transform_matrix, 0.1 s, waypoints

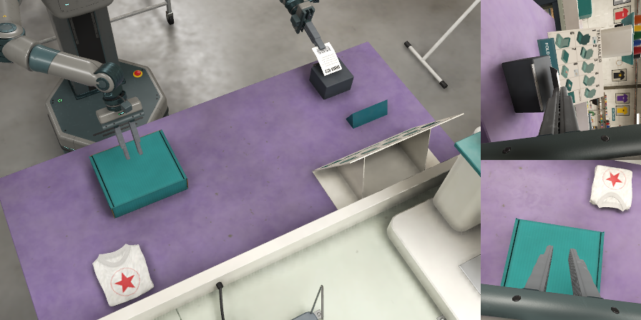R 852 -82 182, 42 0 -91, 0 -100 0, 30. L 676 712 127, 98 0 -21, 21 0 98, 0. Base. Camera 1878 -271 1669, -48 27 -84, 45 89 2
right matrix: 0.906 0.002 0.423 0.852 0.002 -1.000 0.001 -0.082 0.423 -0.001 -0.906 0.182; gripper: 0.030
left matrix: -0.001 0.207 0.978 0.676 1.000 0.003 0.000 0.712 -0.002 0.978 -0.207 0.127; gripper: 0.000
base: 0.000 0.000 0.000

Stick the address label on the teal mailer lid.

right matrix: 0.907 0.007 0.421 0.852 0.003 -1.000 0.010 -0.083 0.421 -0.008 -0.907 0.182
left matrix: 0.000 0.203 0.979 0.676 1.000 0.003 0.000 0.712 -0.003 0.979 -0.203 0.127
